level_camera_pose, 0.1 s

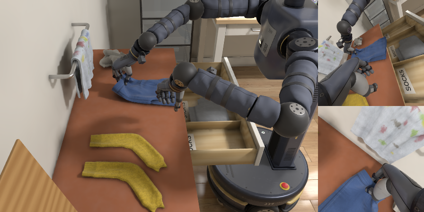R -160 748 1075, -6 100 0, -100 -6 -1, 0, tips 15 31 124, 21 46 124, 5 46 125, -13 47 121, -28 48 110. L 54 680 845, 0 100 1, 35 1 -94, 31, tips 15 -24 124, 21 -69 125, 4 -70 125, -13 -70 122, -28 -72 109. Base. Camera 1550, 0 63 77, 100 0 0
R460687519494600500400494499000t500500500i500500500m500500500r500500500l500500500 L514670461500600501535501406031t500500500i500500500m500500500r500500500l500500500 B500500500

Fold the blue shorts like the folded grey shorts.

R456690519494600500400494499000t505540480i496479488m500491494l500501500 Lt500501500
